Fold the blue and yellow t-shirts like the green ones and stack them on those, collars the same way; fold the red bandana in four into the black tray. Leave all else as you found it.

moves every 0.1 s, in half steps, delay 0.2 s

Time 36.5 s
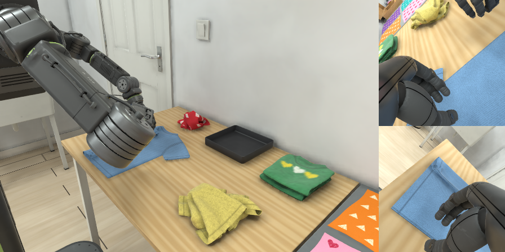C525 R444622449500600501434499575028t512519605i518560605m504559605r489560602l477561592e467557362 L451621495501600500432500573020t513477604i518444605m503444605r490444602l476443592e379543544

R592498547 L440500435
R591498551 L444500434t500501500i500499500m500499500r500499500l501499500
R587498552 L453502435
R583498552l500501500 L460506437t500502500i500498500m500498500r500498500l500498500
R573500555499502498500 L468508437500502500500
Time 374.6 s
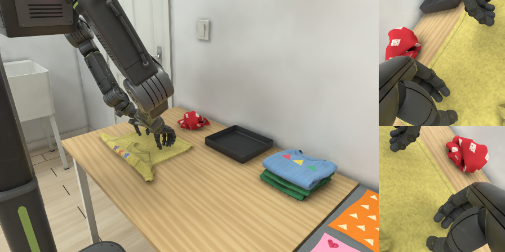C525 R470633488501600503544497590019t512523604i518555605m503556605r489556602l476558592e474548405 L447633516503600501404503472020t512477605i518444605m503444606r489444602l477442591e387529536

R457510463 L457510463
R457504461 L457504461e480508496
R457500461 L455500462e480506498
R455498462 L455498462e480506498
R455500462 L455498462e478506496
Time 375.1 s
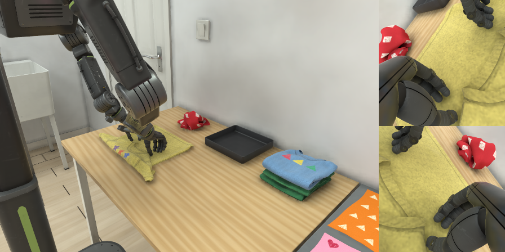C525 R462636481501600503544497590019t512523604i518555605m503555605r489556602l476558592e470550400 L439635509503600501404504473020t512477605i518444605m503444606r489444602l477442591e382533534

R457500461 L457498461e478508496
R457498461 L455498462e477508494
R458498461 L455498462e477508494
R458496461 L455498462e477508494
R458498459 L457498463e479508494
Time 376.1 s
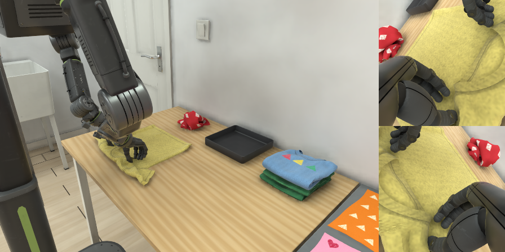C525 R446635467501600503544497590019t512523604i518555605m503556605r489556602l476558592e464552388 L422635496503600501404503473019t512476605i518444605m503444606r489444602l477442591e373535532

R464498465 L463498468
R464500465 L463498468
R464500465e488500481 L461498468e466510485
R464498465e488500483 L461498470
R464498465 L461498468
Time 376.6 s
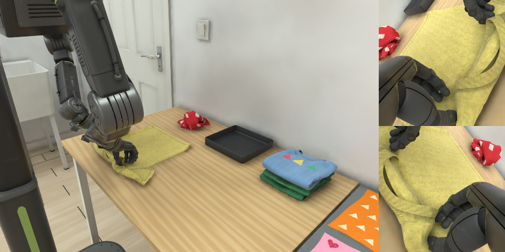C525 R437635460501600503544497590019t512523604i518555605m503556605r489556602l476558592e460552383 L414635489503600501404503473019t512476605i518444605m503444606r489444602l477442591e369537530

R465498467 L461500468
R464500465 L463500468
R465500467 L463500468
R465500467 L463498468
R463500468 L463498468
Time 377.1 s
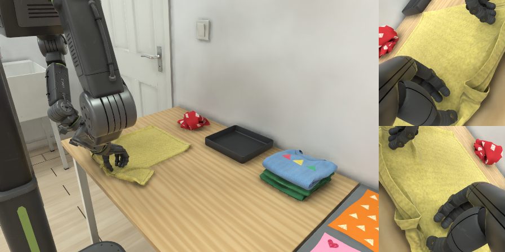C525 R430635454501600503544497590019t512523604i518555605m503556605r489556602l476558592e457552379 L406635483503600501404503473019t512476605i518444605m503444606r489444602l477442591e363539527

R465500467 L463500468
R465500467 L463500469
R465500467e485498486 L463500469
R465496467e488498487 L463498469
R473484475 L471484475e472500490
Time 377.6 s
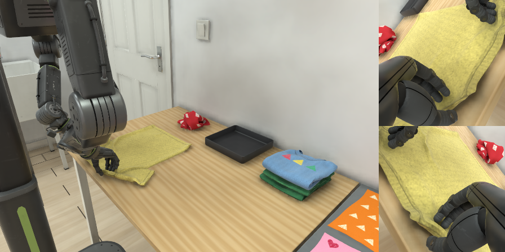C525 R423635448501600503544497590019t512523604i518555605m503556605r489556602l476558592e453552375 L399635477503600501404503473019t512476605i518444605m503444606r489444602l477442591e359541524

R482470483 L480470483e469492501
R488460489 L489458491
R491456492 L492456494
R494466495 L497466497
hold
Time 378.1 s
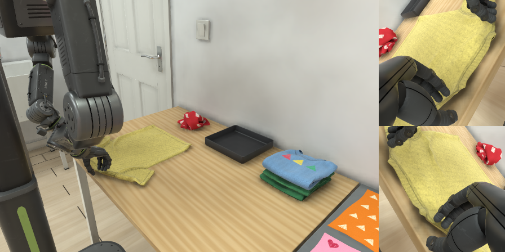C525 R419630444501600503544497590019t512523604i518555605m503556605r489556602l476558592e452551372 L394630473503600501404503473019t512476605i518444605m503444606r489444602l477442591e354540523

hold
hold
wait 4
R503500501 L500502500
hold
hold
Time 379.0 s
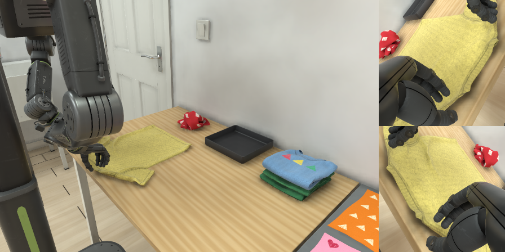C525 R418627443501600503544497590019t512523604i518555605m503556605r489556602l476558592e453550370 L394627473503600501404503473019t512476605i518444605m503444606r489444602l477442591e353539525

hold
R500500500
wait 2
R515490521500490500500t500499500i500501500m500501500r500501500l500501500 L497490511500512500500t500501500i500499500r500499500l500499500
R530482543498482501500t500498500i500502500m500502500r500502500 L495480525500524500500t500502500i500498500m500499500l500498500
R542472562498474501500 L492472536500534500500
R547470569498470501500t500498500i500502500m500502500r500502500l500502500e563496541 L492470540500540500500r500499500
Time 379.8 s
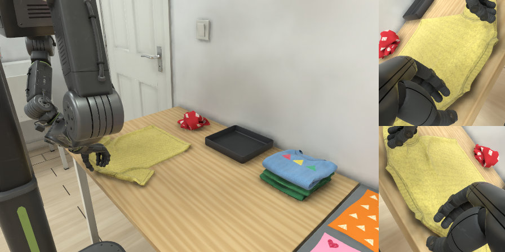C525 R419627444501600503544497590019t512523604i518556605m503556605r489556602l476558592e453550370 L394627473503600501404503473019t512476605i518444605m503444606r489444602l477442591e353538525

R549468571498470501500e567492546 L492468540500540500500t501502500i500499500m500499500r500499500l500499500e472442546
R549468571498470501500t500498500i500501500m500502500r500502500e570490550 L490468541500540500500i500499500m500498500r500498500e464440540
R549466571498470501500i500501500m500501500e568486552 L490468541500540500500i500499500l500498500e465438536
R549466571498468501500t500498500i500502500m500502500r500502500l500502500e568484556 L490468541500540500500t500501500i500499500
R549466571498468501500m500501500e567480561 L490468541500542500500t500502500i500498500m500499500r500499500
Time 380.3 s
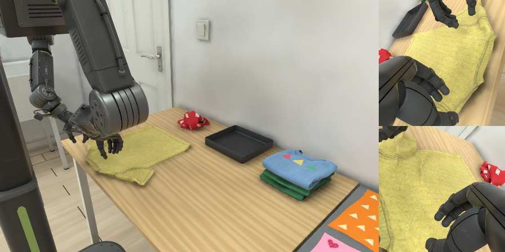C525 R428622457501600502526498597025t512521604i518558605m503558605r489559602l476560592e465549378 L392621481503600500400503498024t513479605i518442605m503442606r489442602l477440591e349528534

R547466571498468501500t500498500i500502500m500502500e566476565 L492468540500540500500r500499500l500499500
R543466572498470501500m500501500r500501500e564472570 L493466538500540500500i500498500m500498500r500498500l500499500
R540466576498470501500 L494466535500540500500t500501500
R534466577498470501500 L493466531500540500500t500501500l500499500
R529464579498472501500 L496466528499538498500r500499500l500499500
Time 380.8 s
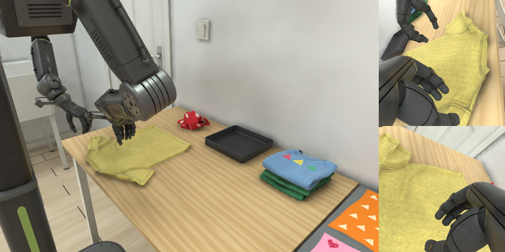C525 R437615471500600500505500600029t512518604i518561605m503561605r489561602l476562592e478546390 L391615489503600500403503526028t513481605i518440605m503440606r489440602l477438591e345516541

R521464581500472500500 L498466528499536498500t500501500
R517464583500472500500 L501466525500536500500i500499500l500499500
R514464586500472500500 L503466522500536500500
R512462586497472499500 L505466522500536500500t500501500m500499500
R511462589497474499500 L503466522500534500500
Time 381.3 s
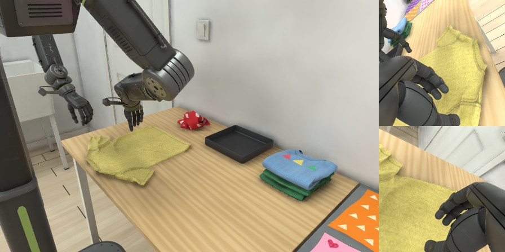C525 R443609487500600499485501599030t512518604i518561605m503561605r489561602l476562592e487539406 L390608496503600499413504550030t513482605i518439605m503439606r489438602l477437591e342506545

R511462589497474499500 L504464520498534501500r500499500l500499500
R511462589498474501500e511438603 L504464520498536501500t500501500m500499499
R510462587498472501500e505432603 L504464520500536500500i500499500
R510462587498472501500e496430602 L504464520500536500500e510464514
R512462586499472498500 L502464520501536502500t500501500r500499500l500499500e495472504
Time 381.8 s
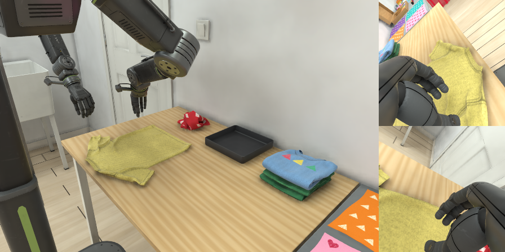C525 R446602504501600497467503594030t512518604i518561605m503561605r489561602l476562592e491530425 L391602500503600497428504569032t513483605i518438605m503438606r489438602l477436591e344498548

R510462587499474498500 L500466521501536502500e480480496
R511462589499474498500 L501466523503536501500m500499500e477482494
R511462589499474498500e448480568 L502466520503536501500e479488492
R510462585500474500500e437502555 L504468520501534502500e481492493
R506472559e449510537 L502476514501524502500
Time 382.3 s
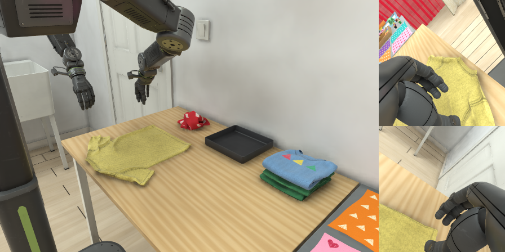C525 R448596522502600496450505586030t512518604i518561605m503561605r489561602l476562592e488518444 L391595504502600497447504585034t512484605i518437605m503437605r489437602l477435591e343493549

R501484531501488502500e467508521
Re484504509
hold
hold
R499498496
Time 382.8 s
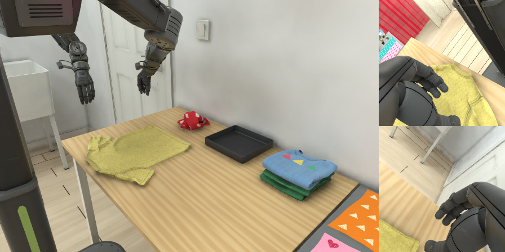C525 R449591533503600495440505580030t512518604i518561605m503561605r489561602l476562592e480518451 L392591508501600497460504592034t512484605i518437605m503437605r489437602l477435591e340492548

hold
hold
R498496494 L501498496
L500498494
R500496494
hold
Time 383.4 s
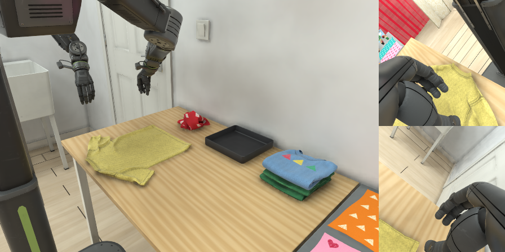C525 R449591533503600496440505580030t512518604i518561605m503561605r489561602l476562592e480518451 L392591507501600497461504592034t512484605i518437605m503437605r489437602l477435591e340492548

hold
hold
B501500500
B507502504
B517504509
B523506511
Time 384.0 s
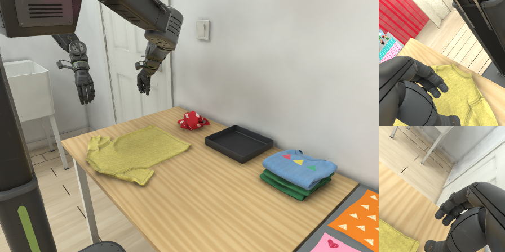C525 R449591533503600496440505580030t512518604i518561605m503561605r489561602l476562592e481518451 L392591507501600497461503592034t512484605i518437605m503437605r489437602l477435591e340492548

B520505509
R503502501 B511503505
hold
hold
hold
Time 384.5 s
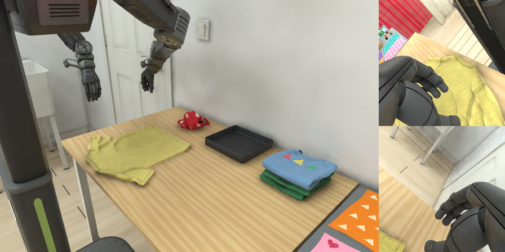C525 R452592544502600495437505578030t512518604i518561605m503561605r489561602l476562592e485518461 L396591516501600496458504591034t512484605i518437605m503437605r489437602l477435591e342492554

hold
hold
hold
hold
hold
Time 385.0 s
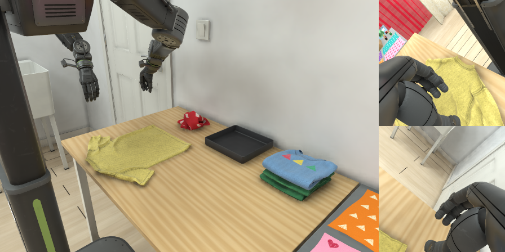C525 R451591542503600496437505578030t512518604i518561605m503561605r489561602l476562592e485518461 L395590514501600497458503591034t512484605i518437605m503437605r489437602l477435591e342492554

hold
hold
hold
hold
hold
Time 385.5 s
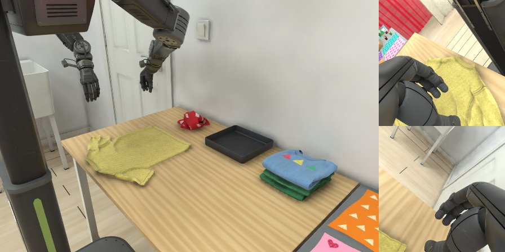C525 R451591542503600496437505578030t512518604i518561605m503561605r489561602l476562592e485518461 L395590514501600497458503591034t512484605i518437605m503437605r489437602l477435591e342492554

R499506496e498508501 L499506496e500508500
R499516496e498520501 L499518496e500520500
R501532496e498536501 L499534496e500536500
R501548496e496550501 L501548497e503550501
R501564497e490560503 L501562497e508560504
